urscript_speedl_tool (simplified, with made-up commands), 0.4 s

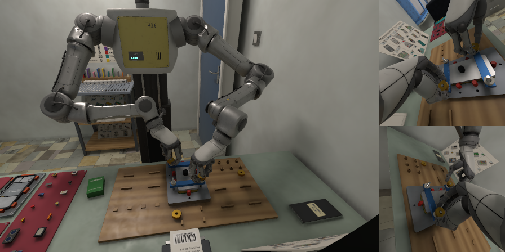R -72 461 618, -1 100 -1, 79 0 -61, 26, tips 15 28 134, 26 70 136, 7 71 135, -11 46 60. L 48 464 526, 1 100 1, 86 -1 50, 25, tips 15 -29 134, 25 -71 136, 7 -71 136, -11 -47 60. Base. Camera 544, 0 45 89, 100 -1 0

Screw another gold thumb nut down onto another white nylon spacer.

right: speedl(in_tool([0.000, -0.001, 0.000, 0.00, 0.00, -1.70]), a=5)
right: rq_move(234)
right: set_thumb([0.002, 0.013, 0.001])
right: set_index([0.000, -0.012, 0.000])
right: set_middle([0.000, -0.010, 0.000])
right: set_ring([0.000, -0.005, 0.028])
left: speedl(in_tool([-0.001, 0.000, -0.003, 0.02, 0.01, -1.70]), a=5)
left: rq_move(200)
left: set_thumb([-0.001, -0.003, 0.000])
left: set_index([0.001, 0.012, 0.001])
left: set_middle([0.000, 0.000, 0.000])
left: set_ring([0.000, 0.008, 0.027])
set_base([0.000, 0.000, 0.000])
